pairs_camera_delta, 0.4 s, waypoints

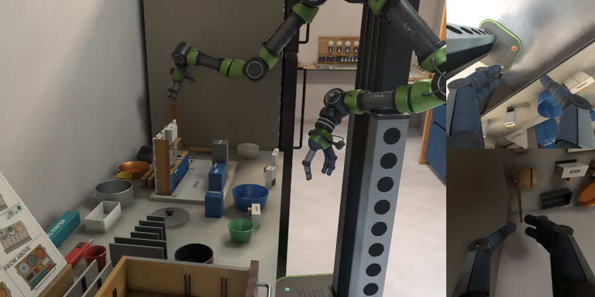R -240 -249 1892, -30 89 34, -15 31 -94, 13, tips 0 -16 146, 12 14 147, -12 14 146. L 312 80 1291, 1 95 32, -82 19 -54, 65, tips 0 42 145, 12 -40 146, -12 -41 147. Base. Camera 640, 0 -95 -32

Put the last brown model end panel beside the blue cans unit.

R: position x=+5 y=+53 z=+15 rotation rx=+0.4 ry=+1.3 rz=+0.3 thumb thumb_x=+0 thumb_y=+0 thumb_z=+0 index index_x=+0 index_y=+1 index_z=+0 middle middle_x=+0 middle_y=+1 middle_z=+0 | L: position x=+0 y=+0 z=+0 rotation rx=+0.1 ry=+0.0 rz=+0.0 grip=+1 thumb thumb_x=+0 thumb_y=+0 thumb_z=+0 index index_x=+0 index_y=+0 index_z=+0 middle middle_x=+0 middle_y=+0 middle_z=-1 | base forward=+0 left=+0 turn_left=+0.0
